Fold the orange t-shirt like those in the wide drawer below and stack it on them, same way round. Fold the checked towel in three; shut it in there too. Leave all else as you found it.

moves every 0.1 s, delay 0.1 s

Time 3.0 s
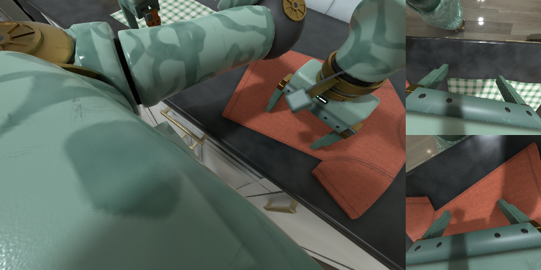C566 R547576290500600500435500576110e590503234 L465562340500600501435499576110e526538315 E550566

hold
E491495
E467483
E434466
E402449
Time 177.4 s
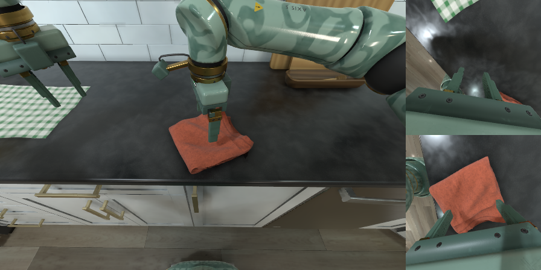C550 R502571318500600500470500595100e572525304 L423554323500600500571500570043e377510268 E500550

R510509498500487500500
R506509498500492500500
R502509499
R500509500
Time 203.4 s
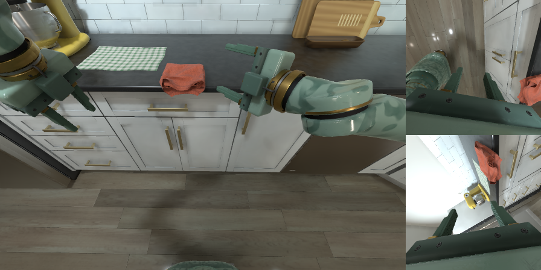C550 R514546336443519580485593467077e616549280 L429562315500598517534484593049e371517263 E500550

R524530499489510489500e503502497
R521526497491508490500e502502497
R519522495493507491500e502502497
R515516496494505492500e501501498
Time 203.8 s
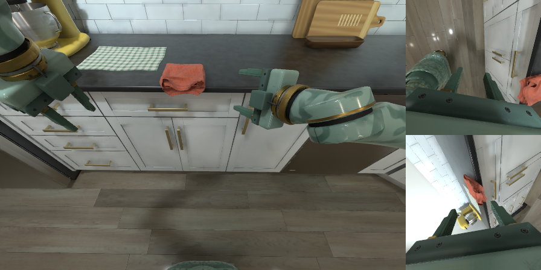C550 R524559335459539582495589455077e617550278 L429562315500598517534484593049e371517263 E500550

R511512497495504494500
R507508497497503496500
R504503498
hold
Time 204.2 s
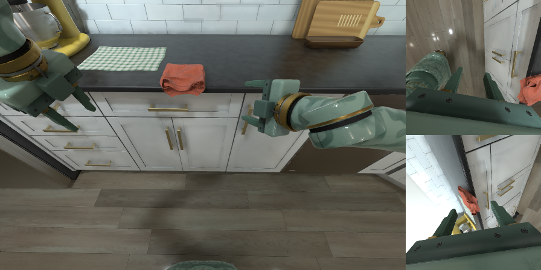C550 R528564334466547582499587450077e618550278 L429562315500598517534484593049e371517263 E500550

hold
hold
L501500500
L504502501500503499500
L508505503501506498500
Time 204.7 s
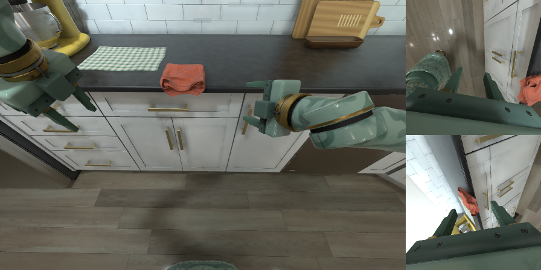C550 R528564334466547582499587450077e618550278 L430562315501598517535483592049e371517264 E500550

L514508506501509496500
L519511507501513494500
L525514508502516492500
L531516508503518490500
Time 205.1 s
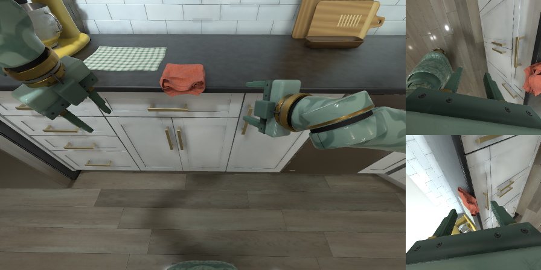C550 R528564334466547582499587450077e618550278 L439567318513598518551478583049e373520267 E500550

L537518508503519488500
L543518507504521485500
L548517505506522482500
L553516504508521479500
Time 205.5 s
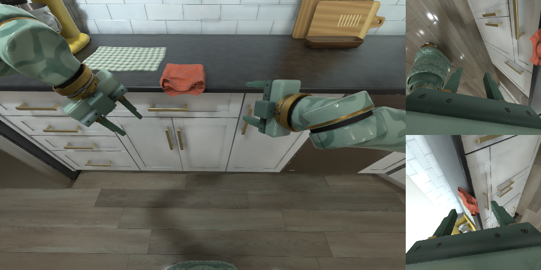C550 R528564334466547582499587450077e618550278 L457575321538591516567461563049e375528274 E500550

R500500499 L556513502509520477500
L557509501510518474500
L556504500511514471500
L551499501512510470500
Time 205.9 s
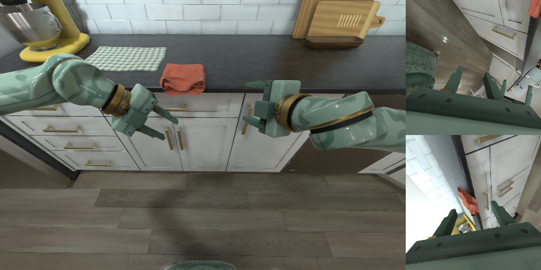C550 R528564334466547582499587450077e618550278 L482580322572568512560429537049e379542279 E500550

L546495504513505469500e508540503
L540492508514499468500e509542499
L530491512514493469500e509544494
L519492516513487471500e510546490
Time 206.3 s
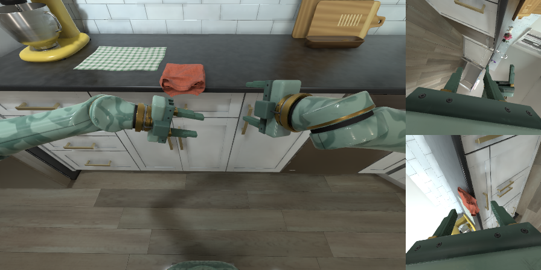C550 R528564334466547582499587450077e618550278 L499577326594525522521404519049e384560280 E500550

L506495520512482475500e510546486
L495500523511477479500e510544482
L485507524509473482500e511542479
L476516524506470487500e511539475
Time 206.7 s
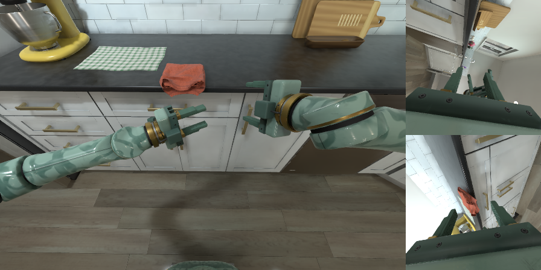C550 R528564334466547582499587450077e618550278 L498577336584490553486401504049e388578272 E500550

L469523520504469491500e511536473
L463529516501468496500e511533471
L460534511499469499500
L459537505498471502500
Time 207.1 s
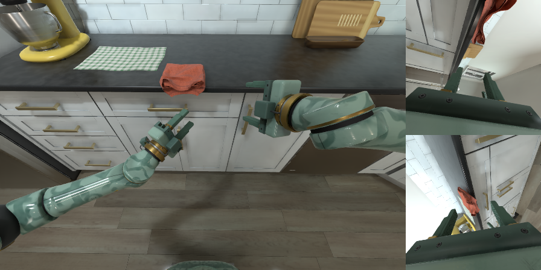C550 R528564334466547582499587450077e618550278 L483589343552482584479402492049e392592260 E500550

L459538499496472505500
L462535494495475506500
L466533491494478507500
L471529490494482507500
